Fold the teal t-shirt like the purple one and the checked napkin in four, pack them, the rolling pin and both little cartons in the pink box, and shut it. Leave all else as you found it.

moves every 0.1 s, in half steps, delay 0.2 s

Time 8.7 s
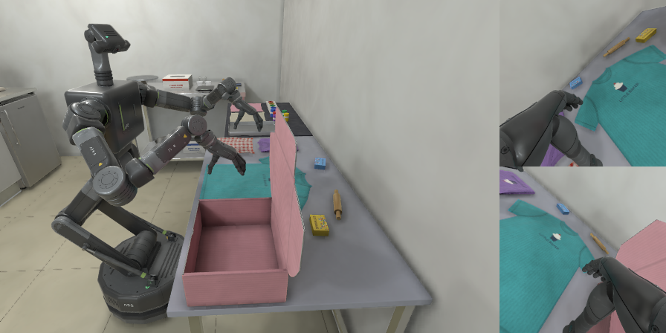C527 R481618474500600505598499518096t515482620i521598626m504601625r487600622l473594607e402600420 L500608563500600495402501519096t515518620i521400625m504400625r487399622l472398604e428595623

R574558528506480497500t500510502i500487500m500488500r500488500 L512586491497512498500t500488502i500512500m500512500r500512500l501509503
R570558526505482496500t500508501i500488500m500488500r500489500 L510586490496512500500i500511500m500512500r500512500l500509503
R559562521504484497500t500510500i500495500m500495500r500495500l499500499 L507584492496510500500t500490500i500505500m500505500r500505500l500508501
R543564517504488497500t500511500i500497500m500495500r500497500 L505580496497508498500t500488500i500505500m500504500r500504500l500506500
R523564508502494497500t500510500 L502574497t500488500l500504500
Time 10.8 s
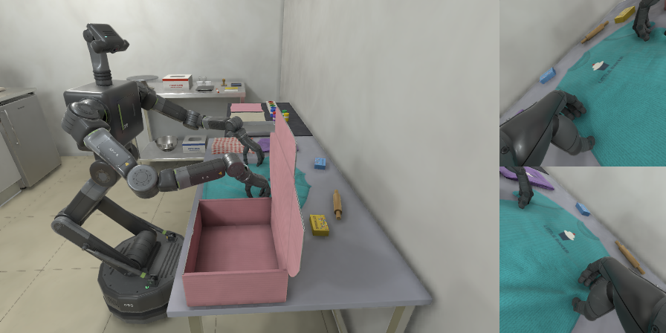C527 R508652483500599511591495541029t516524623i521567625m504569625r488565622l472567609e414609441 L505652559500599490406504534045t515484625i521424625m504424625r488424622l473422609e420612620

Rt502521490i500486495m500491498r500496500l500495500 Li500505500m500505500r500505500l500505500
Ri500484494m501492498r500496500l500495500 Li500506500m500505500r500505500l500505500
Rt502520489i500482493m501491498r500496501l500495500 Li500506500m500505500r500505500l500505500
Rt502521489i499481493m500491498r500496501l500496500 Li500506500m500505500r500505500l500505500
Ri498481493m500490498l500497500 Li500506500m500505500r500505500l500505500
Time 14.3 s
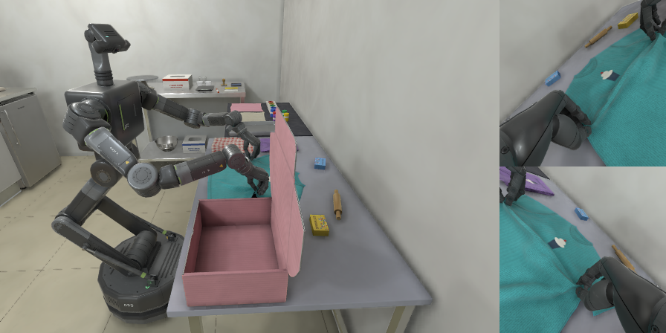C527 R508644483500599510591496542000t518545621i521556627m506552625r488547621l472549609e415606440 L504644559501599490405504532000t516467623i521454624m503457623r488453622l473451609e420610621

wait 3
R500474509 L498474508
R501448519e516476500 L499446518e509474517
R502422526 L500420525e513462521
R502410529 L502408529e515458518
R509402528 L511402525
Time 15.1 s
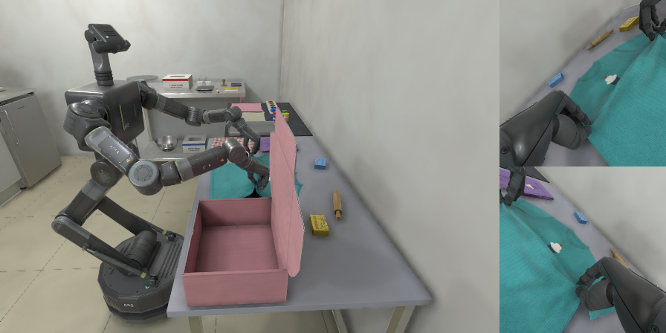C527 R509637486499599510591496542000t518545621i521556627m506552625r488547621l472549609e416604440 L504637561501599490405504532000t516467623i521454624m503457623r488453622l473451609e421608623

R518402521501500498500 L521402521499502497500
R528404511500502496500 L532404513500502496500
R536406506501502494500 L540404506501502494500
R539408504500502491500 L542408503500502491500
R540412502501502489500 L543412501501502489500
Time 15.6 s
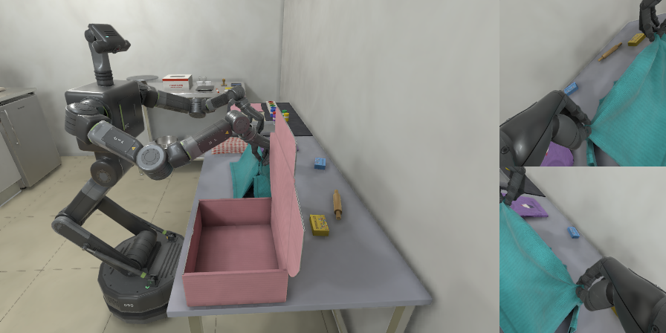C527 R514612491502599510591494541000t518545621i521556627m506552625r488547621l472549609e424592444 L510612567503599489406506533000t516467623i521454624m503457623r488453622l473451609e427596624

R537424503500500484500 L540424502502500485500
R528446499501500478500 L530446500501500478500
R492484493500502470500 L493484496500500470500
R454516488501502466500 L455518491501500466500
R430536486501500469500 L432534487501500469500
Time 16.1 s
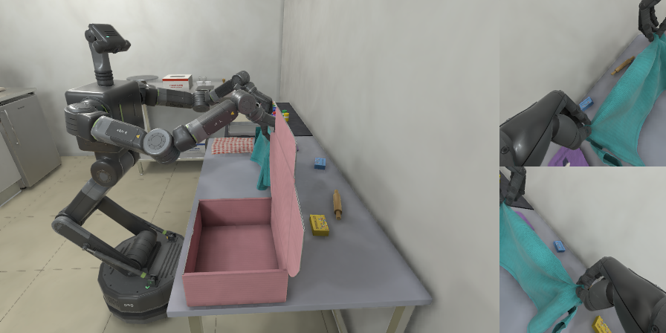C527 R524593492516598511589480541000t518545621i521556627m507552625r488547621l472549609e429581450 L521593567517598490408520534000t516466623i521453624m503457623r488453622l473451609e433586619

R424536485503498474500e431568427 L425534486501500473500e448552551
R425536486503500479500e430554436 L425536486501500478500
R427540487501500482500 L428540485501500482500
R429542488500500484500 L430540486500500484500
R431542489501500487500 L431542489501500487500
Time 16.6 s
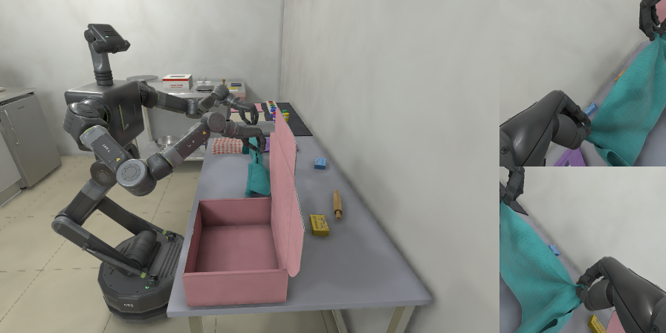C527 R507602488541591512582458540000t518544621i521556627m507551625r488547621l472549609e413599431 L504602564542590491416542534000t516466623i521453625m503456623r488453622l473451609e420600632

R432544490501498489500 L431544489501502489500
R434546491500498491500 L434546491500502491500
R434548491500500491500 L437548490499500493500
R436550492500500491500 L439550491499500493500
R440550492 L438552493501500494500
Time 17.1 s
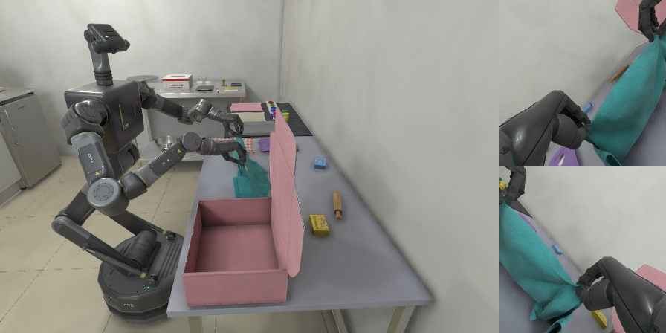C527 R489614486551585513576449540000t518544621i521556627m507551625r488547621l472549609e393610420 L486614561552585491422552535000t516466623i521453625m503456623r488453622l473451609e407611638

R442552493500500496500 L439554494502500497500
R441552495 L441552495500500496500
R441554495499500497500 L441554495e448524507
R444552494499500497500 L443554496501500498500
R447550496 L449550497501500498500
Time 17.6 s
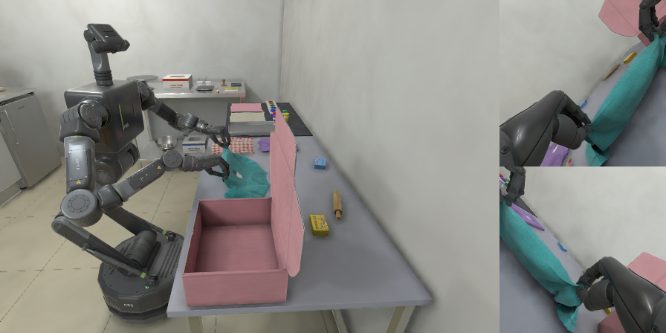C527 R473628484555582513573445540000t518544621i521556627m507551625r488547621l472549609e374616415 L470628559556582491424556535000t516466623i521453625m503456623r488453622l473451609e392621641

R453548499 L454546497
R457546499 L455546498
R457544499 L457546499
R460542498 L460542498
R466536499 L467534498
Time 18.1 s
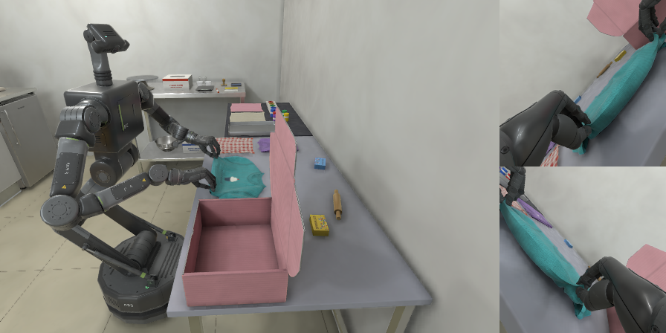C527 R460642483556582513573444540000t518545621i521556627m507551625r488547621l472549609e358621415 L457642558557582491425556535000t516466623i521453625m503456623r488453622l473451609e378626642

R476526498 L477526501e477502503
R488514500 L488516500
R497506501
hold
hold
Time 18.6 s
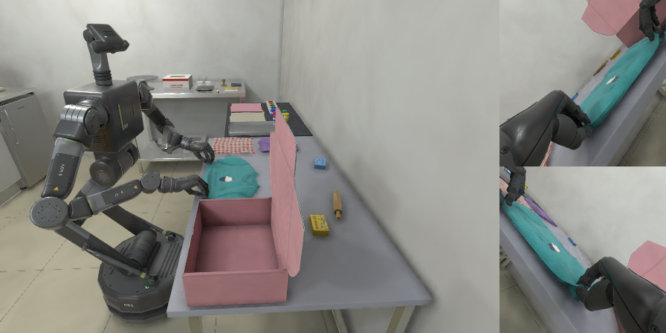C527 R453649482556582513573444540000t518545621i521556627m507551625r488547621l472549609e347623417 L450649558557581492425556535000t516466623i521453625m503456623r488453622l473451609e370628642

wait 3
R504500500 L503500499
hold
L502500501
hold
hold
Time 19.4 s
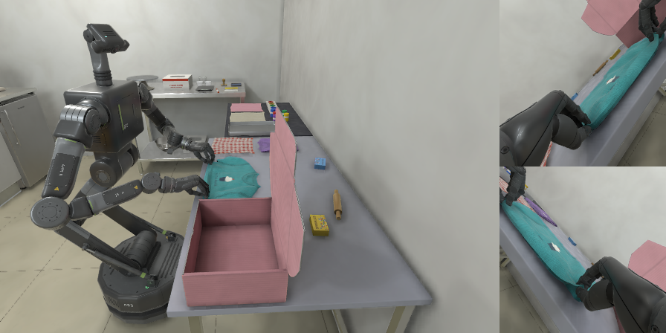C527 R453649482556582513573444540000t518545621i521556627m507551625r488547621l472549609e348623417 L450649558557582492425556535000t516466623i521453625m503456623r488453622l473451609e371628642

hold
Rt502528484i498476489m498491495r499502501l499502501 Lt504467484i497519490m502505497r500498500l499498500
Rt500508496i499492496m498504499r499509501l497511502 Lt501484494i499499499m500492501r499492500l497490502
Rt498482503i500513499m498516500r498525501l498523501 Lt499508501i500477502m499474503r498473502l498477501
Rt497470503i500521499m500521501r499525500l501525500 Lt499521502i500470501m499472502r499473501l500475500
Rt498467503i500522499m500518501r501517499l502518499 Lt499526502i500476500m499479500r501483499l501483499
Rt499483500i500512499m500514500r502510499l501511498 Lt500515501i500487499m500487499r502491498l501491499
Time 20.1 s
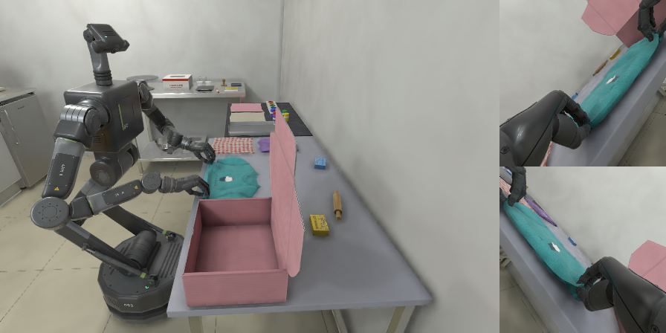C527 R453649482556582513573444540000t517543621i521559626m504557624r486558623l470560611e348623417 L450649558557582492425556535001t516462622i521446625m505446625r486442623l470440611e371628642

R502500501500500500500t500491500i500503500m500508500r501506499l501506499 Lt500507500i500496499r501495499l501494499
Rt500492500m500504500 Lt500506500m500497500
Rt500492501r500502500 Lt500506500
R501504498 Lt500507500
R501496498500500504500t501492501 L502494501500500504500t500507501
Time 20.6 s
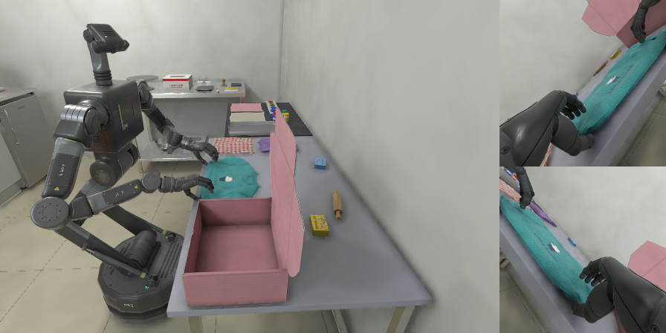C527 R453648483557581513572444540046t515518623i521579625m504579625r487578621l472581609e348623417 L450648558557581491425556535045t515482624i521421625m504421625r488421622l472419609e371628642

R501480498499500513500t501492501 L502478501499500513500t500508501
R503458504500500521500t501493500 L506458501498500520500
R504440509498500529500t500501500 L512442500498500529500t500499500
R509436521496498532500t500504500 L526438498502504533500t500496500
R517442535492490530500 L553442495506514531500
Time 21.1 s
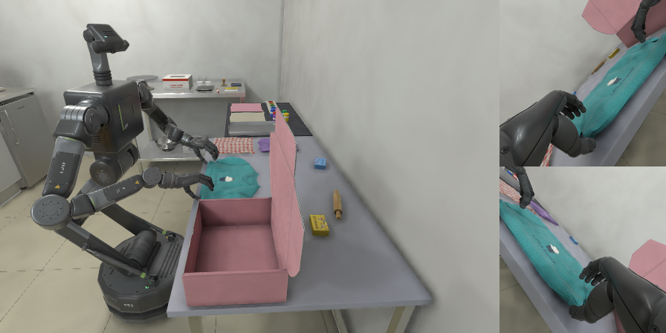C527 R453644483550586513577450540053t516510625i521578626m504579625r487579622l472581609e353618413 L450644558550586491421550534053t515489624i521421625m504422625r488421622l472419609e375626643

R525448550490484526500 L576448495509520528500
R530452560489482524500t499502500 L589452492510522524500
R531456563490482522500 L591456493508522523500
R531456563490482522500 L592456492508522523500
R530456565491482520500 L592456492509522521500
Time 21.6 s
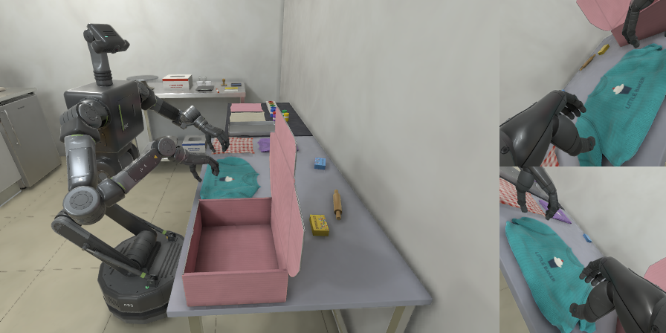C527 R457630493525597509583474550050t515514625i521578626m504579625r487579622l472581609e381613415 L465630557525597493415525547049t515486624i521421625m504422625r488421622l472419609e401615640

R530456565491484520500 L589458492509522521500
R525460558490486517500 L579462494508520518500
R519468545492488514500 L561468493506516515500
R511478529495492509500 L539478496504510509500
R502488513 L515488497
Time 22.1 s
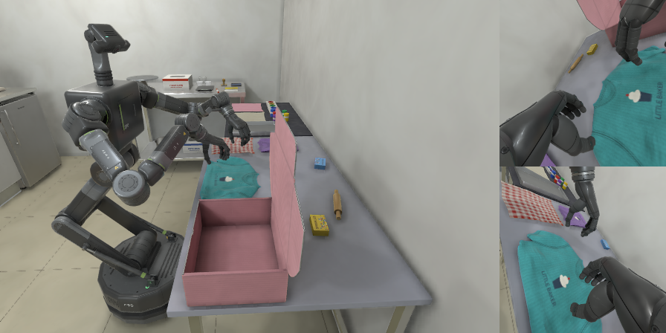C527 R465619509504600502577495564049t515515625i521578626m504579625r487579622l472581609e409608432 L488620555504600498424504564049t515486624i521421625m504422625r488421622l472419609e422602627

hold
hold
hold
R500498500
hold
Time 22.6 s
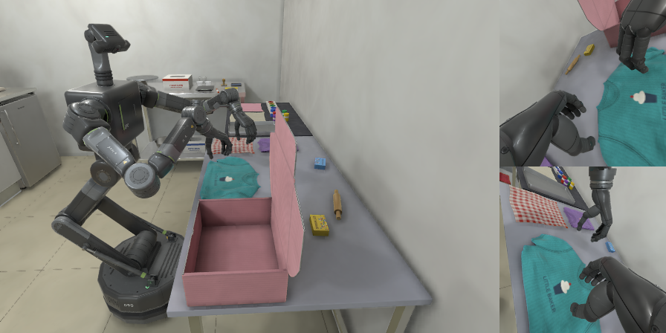C527 R466617513500600500574500567049t515515625i521578626m504579625r487579622l472581609e414605437 L493617554500600500427500568049t515486624i521421625m504422625r488421622l472419609e427598623

L497498501
L496498500
hold
hold
hold
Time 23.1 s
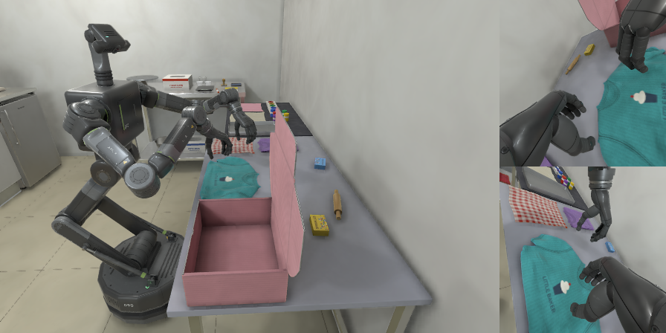C527 R466617513500600500574500567049t515515625i521578626m504579625r487579622l472581609e414605437 L493617554500600500426500568049t515486624i521421625m504422625r488421622l472419609e427598623

R491512520500492500500 L499510493500510500500
R483528543500482500500 L502526485500520500500
R474540563500474500500 L503540479500528500500
R470548575500470500500 L505546475498534499500
R469552581500468500500 L504550472498536499500
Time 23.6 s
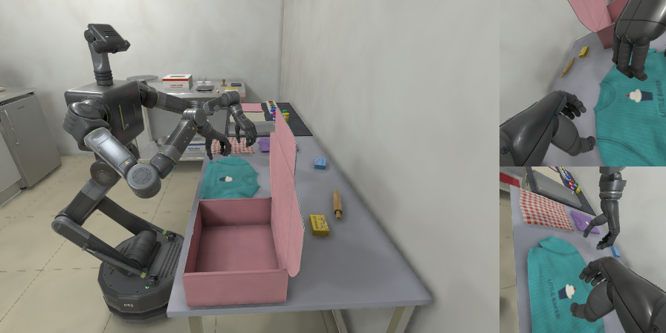C527 R464621519500600500568500573049t515515625i521578626m504579625r487579622l472581609e414607439 L494621552500600500433500575049t515486624i521421625m504422625r488421622l472419609e427599622

R468552578500468500500 L503550474500536500500
R470554570502470501500 L503552474500534500500
R474558559502474501500 L501556478500528500500
R485562535500484500500 L501562487501516498500
R491564516 L499564493
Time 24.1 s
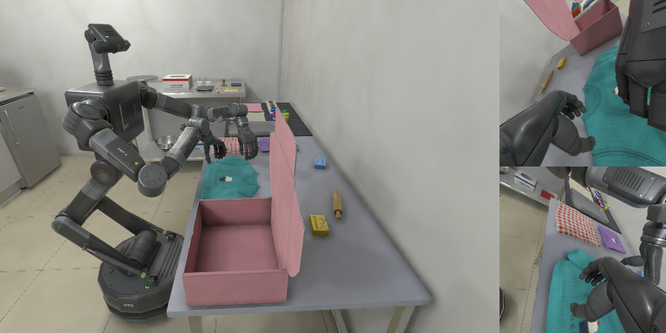C527 R456636540499600500545500589049t515515625i521578626m504579625r487579622l472581609e415614451 L495636545499600500461500592049t515486624i521421625m504422625r488421622l472419609e428603615

R496552503 L497554496
R498538499 L497538496
R499524497 L498524499
R498516499 L499514502
R498506499 L497506501
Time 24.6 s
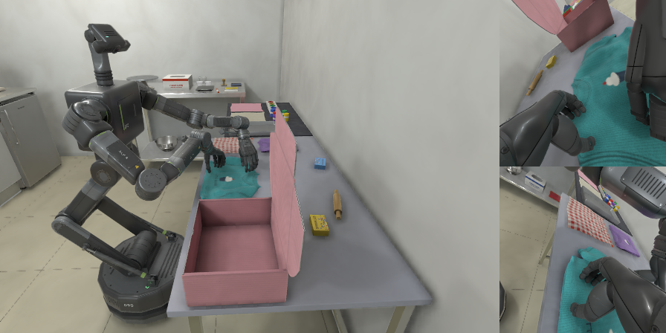C527 R455650543499600500540501591049t515515625i521578626m504579625r487579622l472581609e412620454 L495650543500600500465500594049t515486624i521421625m504422625r488421622l472419609e426608611

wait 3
R498502499t501500500 L500500500
R498504499 L500502500
R498504499 L498504499
R498506499500500500500 L497506501t500499500m500499500
Ri499500500
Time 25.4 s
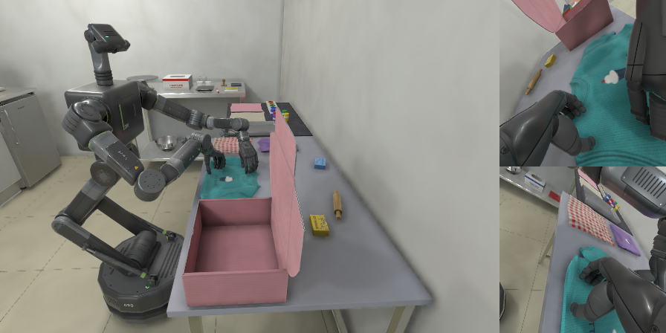C527 R455651543500600500541500591049t515515625i521579626m504578625r487579622l472581609e411620454 L495651544500600500465500594049t515485624i521421625m504422625r488421622l472419609e426609610

Rm500501501 L499506502
Li500500501
R498506499 L498506499m500499501
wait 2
Lt501499500
Rt500505500i500495500m500495500r500495500l500496500 Lt500495500i500506500m500505500r500505500l500505500
hold
Ri500495500m500495500r500495500l500496500 Lt500495500i500507500m500505500r500505500l500505500
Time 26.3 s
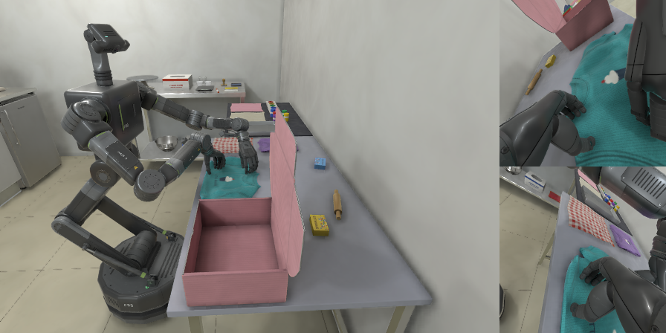C527 R455651543500600500540500591049t515515625i521578625m504578625r487579622l472581609e411621454 L495652543500600500465501594049t515485624i521422626m504422625r488421622l472419609e426609610

Rt500505500i500495500m500495500r500495500l500496500 Lt500495500i500507499m500505500r500505500l500505500
Ri500495500m500495500r500495500l500496500 Li500507499m500505500r500505500l500505500
Rt500505500i501495500m500495500r500495500l500496500 Lt500495500i500507500m500505500r500505500l500505500
Rt500506500i501494500m500495500r500495500l500496500 Lt500495500m500504500r500505500l500505500
Ri500494500m500495500r500495500l501495500 Lt500494500i500505500m500504501r500505500l501505500
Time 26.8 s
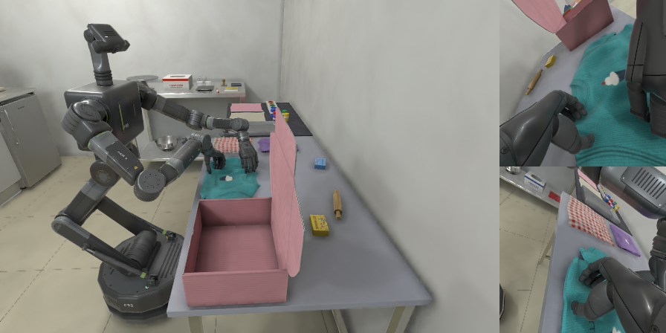C527 R455651543500600500541500591038t515519625i520572626m504571625r487571622l472575609e411621454 L495652543500600500465501594036t515481625i521430625m504430625r488429622l472427609e426609610

Rt500506500i500494500m500495500r500495500l501495500 Lt499494500i500507500m500504501r500505500l501505500
Rt500507500i500494500m500495500r500495500l500495500 Lt499493499i500507499m500505500r500505500l500505500
Rt501507499i500493499m500495500r500495500l500495500 Lt499493500i500507500m500505500r500505500l500505500
Rt501507499i500493499m500495500r500495500l500495500 Lt499493500i500507500m500505500r500505500l500505500
Rt500506500i500494500m500495500r500495500l500494500 Lt499494500i500506500m500505501r500505500l500505500
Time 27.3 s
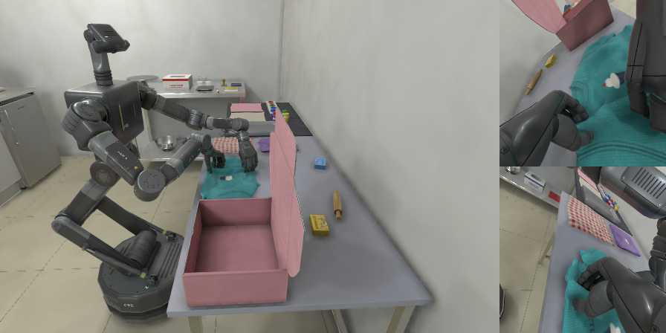C527 R455651543500600500541500591025t514525625i521565626m504564625r487563622l473567610e411621454 L495651543500600500465500594022t516475625i521438626m504437625r488437622l473435609e426609610

Rt500505500i500495500m500495500r500495500l500494500 Lt499492499i500508499m500505500r500505500l500505500
Rt500505500i500494500m500495500r500494500l500494500 Lt499491499i500508499m500505500r500506500l500505500
Rt500507500i500493500m500495500r500494500l500494500 Lt498496499i500507499m500505500r500506500l500506500
Ri500493499m500494499r500494500l500494500 Li500507498m500505500r500506500l500506500
Rt500508500i500491498m500494500r500494499l500494500 Lm500506500r500506500l500506500
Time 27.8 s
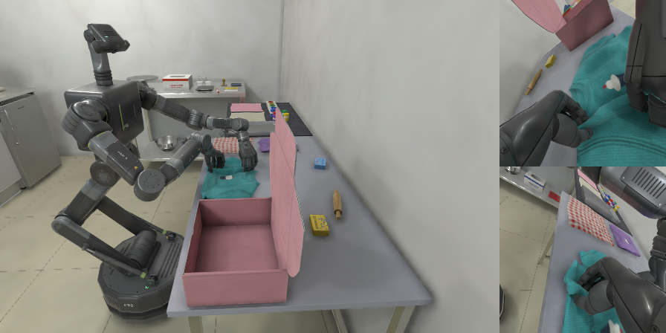C527 R455651543500600500541500591012t515531625i521558626m504558626r487556622l472558610e411621454 L495651543500600500465500594009t517469625i521446626m504445625r487445622l472443609e426609610

Rt501504499i500492498m500494500r500494499l500494500 Lm500506500
Ri500496499m500493500 L500508504t500480494i498509496m500503497
Rt501515496i499493498m501496498 Lt502464486i497517492m500506495
Rt503531489i498485494m501493496 Lt504454476i497523488m501510493
Rt506544479i497477489m502490493 Lt504456477m501510494
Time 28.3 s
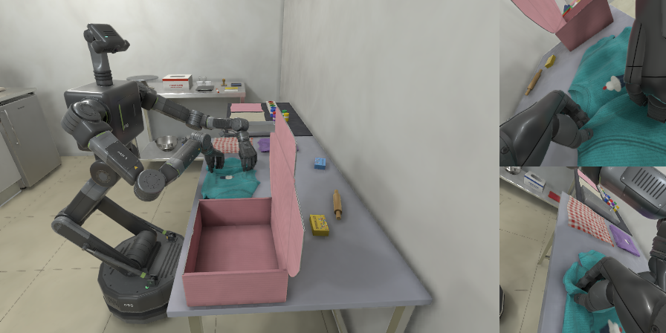C527 R455651543500600500541500591005t515532626i522552626m503552627r487549622l472549610e411620454 L495651543500600500465500594005t517471625i522451625m504451626r487452622l472451609e426609610

Rt507547474i497474487m501487492 Li497525487
L502508501500500500500m502511494
Rr502493496 Lt505457477
R496490500t507547474 L501488503i497526487
R497456498m503486493 L499454502m503511495
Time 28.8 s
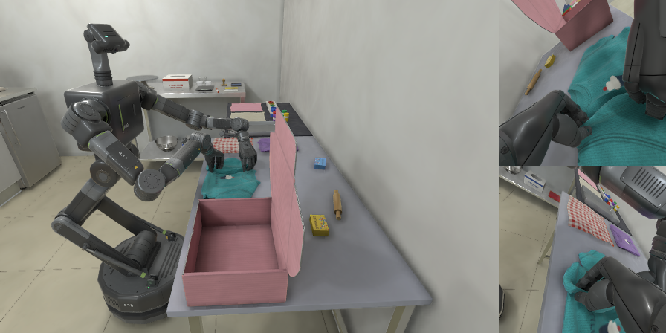C527 R455651543500600500541500591002t514535625i522552626m503553626r486549623l472549610e411620454 L495652543500600500465500594002t516467625i521449626m503450624r487452622l472451609e426609610

R498444499 L500444500t505457477
R496462500i496473486 L500462500
hold
Rt507547474 Lm499512493
hold
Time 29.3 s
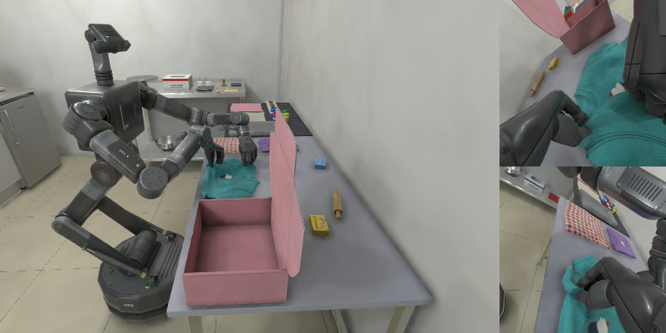C527 R455644543500600500541500591002t514536625i522552626m501552626r487547621l472549610e413618454 L495644544500600500465500594002t517467625i521450626m506451625r487452622l472451609e427607611

hold
R499474497504500500500 L499470497496500500500
R499444493509500500500 L501442494494500499500
R500418488513500501500 L502416492489500499500
R501404487516500500500 L502400492487498499500
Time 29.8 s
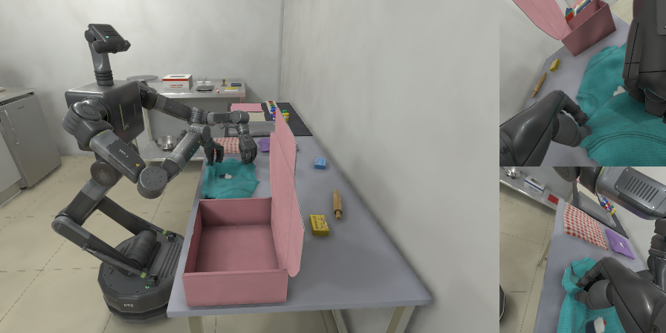C527 R455640543499600502540498591002t514536625i522553626m501552626r487547621l472549610e414617454 L495640543500600498465502594002t517467625i521450626m507451625r487452622l472451609e427606612

R502396485518500501500 L502390492487498499500
R502396485518500501500 L502390492488498498500
R501396487518498501500 L500392491487500499500
R501396487518498501500 L502390492487498499500
R501396487518500501500 L502390492487498499500e519452495
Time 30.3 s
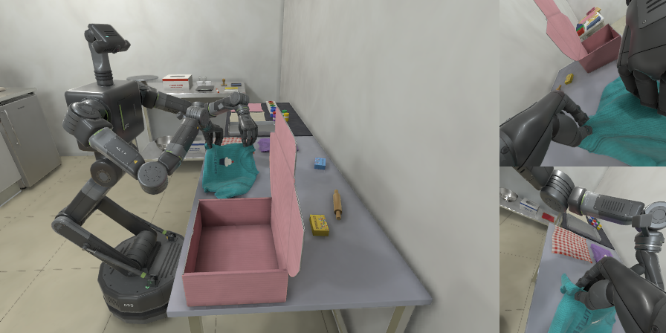C527 R456614540499598517540484590002t514536625i522553626m501552626r487547621l472549610e417610450 L496615541501599487464512592001t517467625i521450626m507451625r487452622l472451609e431599612

R502398488516500500500 L502390492487500499500e519448495
R500400496516500500500 L500394500488500500500
R500406509516500500500 L499402511491498500500
R498416524515500502500 L497414526498498499500
R497428535513500501500 L497426537503500499500
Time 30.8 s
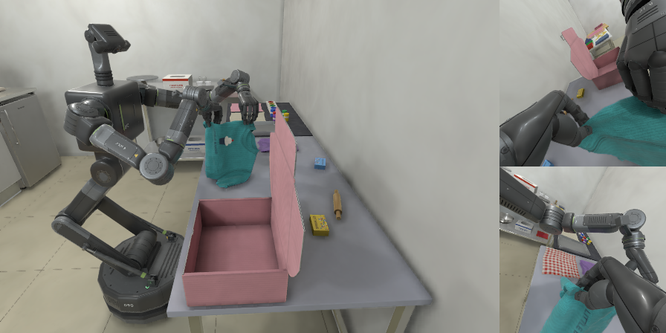C527 R457587538499595533540470587002t515536625i522553627m501552626r487547621l472549610e422601449 L497587540501597476463523590001t517467625i521450626m507451625r487452622l472451609e435587611

R495436541512500500500 L497432542504500500500
R495438545512500500500 L497436546506500501500
R495438545512500500500e520456522 L497436546507500499500
R496442539512500502500e516454511 L495440541505500498500
R498466512511500501500 L497462514504500500500
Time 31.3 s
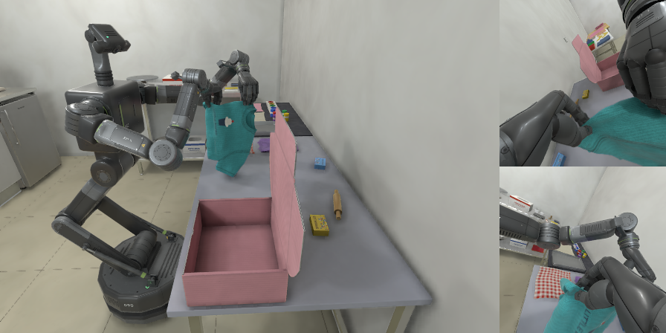C527 R457568549499590543539461583001t515537625i522553627m501552626r487547621l472549610e429593457 L497568550501598479462520591001t517467625i521450626m507451625r487452622l472451609e437574613

R498496483509502500500 L498494483504500500500
R499524456 L500524454
R499542440500500500500 L502542439
R499554433496500500500 L502554430
R500556431493500501500 L500554431500500500500
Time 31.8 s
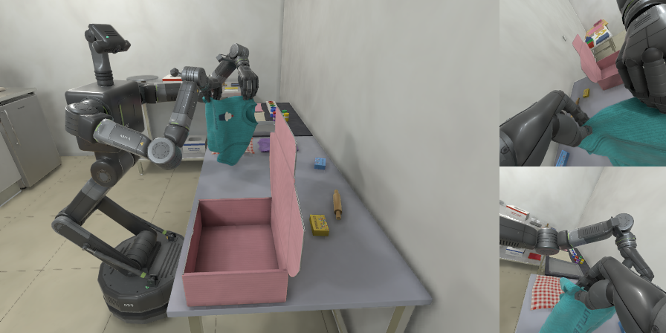C527 R457566547498587549540455580001t515537625i522554627m501552626r487547621l472549610e429590455 L497566549501598482463517591001t517467625i521450626m507451625r487452622l472451609e438569612

R500556431491500500500 L500556431
R500556434491500500500 L501556432
R500556434491500500500 L501556432
R501558432488500500500 L500558431
R499558433487500499500 L500556431
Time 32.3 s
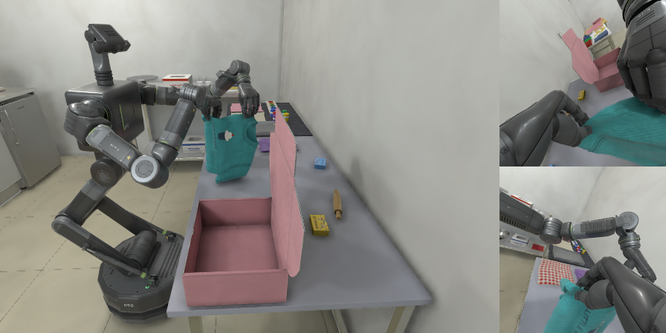C527 R458581528499590544540460583001t515537625i522553627m501552626r487547621l472549610e419600441 L497581530501598483463516591001t517467625i521450626m507451625r487452622l472451609e439578603

R499556436487500499500 L501556432
R499554436487500499500 L502554435
R500554434486500501500 L500556434e498514458
R499554436484500500500 L500554434
R499550440484500500500 L500550438
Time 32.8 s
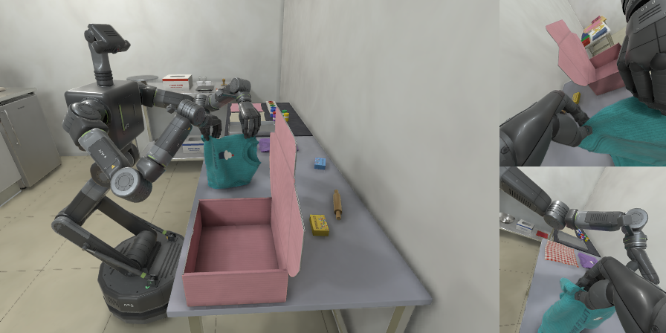C527 R458597510499594533539470587001t515536625i522553627m501552626r487547621l472549610e408604429 L498597511501598483463516591001t517467625i521450626m507451625r487452622l472451609e439585592

R500548452479500500500 L500548450498500499500
R500544470476500498500 L501544469494500499500
R499544511470500500500 L499544511482500499500
R497542551466500499500r501496498 L497544551471498498500
R496542573463500497500 L497546571473498499500
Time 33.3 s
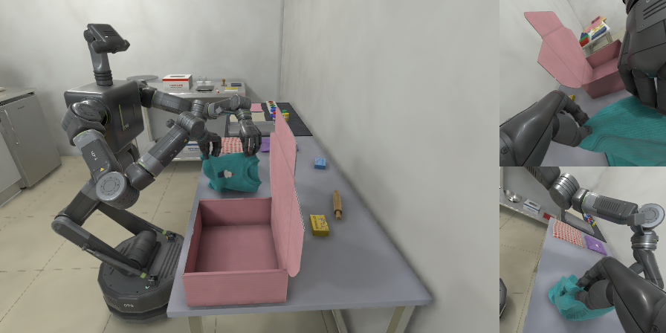C527 R459611496500599515539486591001t515536625i522553627m501552626r487547621l472549610e401605422 L498611497501598480463519591001t517466625i521450626m507451625r487452622l472451609e438589581

R495546575460500498500 L497548571482500499500
R493550570458500497500 L496550564491500500500
R493554565458500497500 L495552559494500499500
R494554568461500496500 L495552562
R495552571464500498500 L496552564
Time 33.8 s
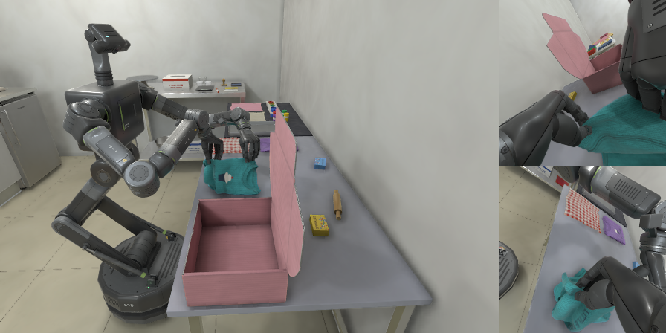C527 R458625512501598480539519590001t515536626i522553626m501552626r487547621l472549610e414603436 L498625514502593464462534586001t517466625i521449626m507451625r487452622l472451609e431606596

R495548575469502499500 L497546567
R494546577471502498500 L496544569
R493542574477500496500 L497540567
R493540570483500497500 L495540566502500501500
R494538563494500499500 L496536560504500500500
